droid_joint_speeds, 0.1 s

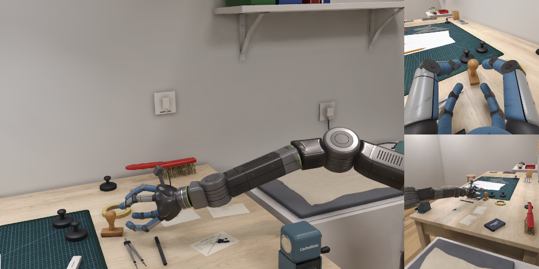R joints -121 -71 -118 64 35 -25 48, 776 -425 80, 84 -47 -27, -51 -51 -69, 60, tips 0 -38 146, 38 0 147, 0 38 147, -38 0 147. Camera 973 668 591, -35 -90 -26, -93 37 -4

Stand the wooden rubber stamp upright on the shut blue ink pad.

[-0.42, -0.28, -0.18, -0.87, 0.30, 0.35, -0.31, 0.66, 0.000, 0.019, 0.000, -0.013, 0.000, 0.000, 0.000, -0.018, 0.000, 0.017, 0.000, 0.000]
